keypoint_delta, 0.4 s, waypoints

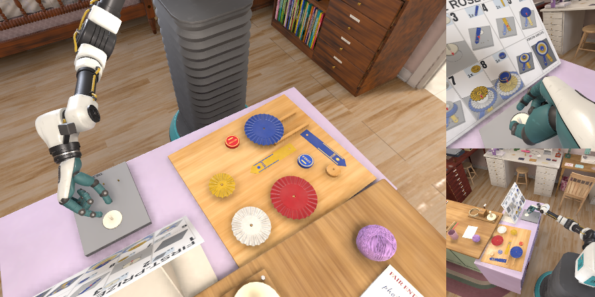R -309 619 241, 69 66 -30, -41 1 -91, 10, tips 15 29 124, 15 65 125, 6 43 74, -10 40 66, -21 39 59. Base. Camera 693, -2 84 55, 100 2 0

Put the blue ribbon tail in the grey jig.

R500496504502500504498500496t500499500i500500500m500500500r500500500l500500500 B500500500
